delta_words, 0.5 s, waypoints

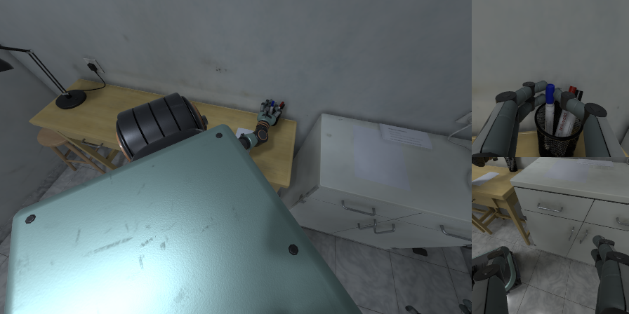R 549 594 -130, -3 61 79, 100 -4 6, 126, tips 0 -75 146, 12 74 147, -12 74 147. L 189 610 671, 38 0 92, 92 2 -38, 7, tips 0 12 144, 12 -12 146, -12 -12 146. Camera 741, 0 86 50, 100 0 0

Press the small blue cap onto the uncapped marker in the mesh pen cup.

R away 1 tipaway 0 L left 1 down 23 tipnear 3 tipleft 1 close 7t500470482i500524488m500524488
